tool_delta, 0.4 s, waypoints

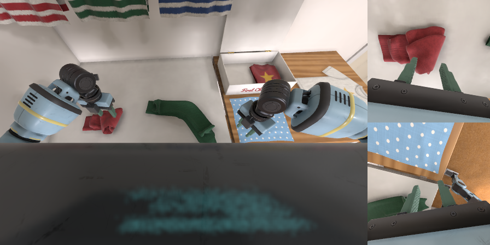R 243 514 243, 0 100 0, 54 1 -84, 40. L -335 530 326, -5 100 1, 99 5 -9, 50. Base. Head 0 62. Camera 728, 0 88 47, 100 0 0

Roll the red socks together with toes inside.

R500500500 L503518532534499499500 B500500500
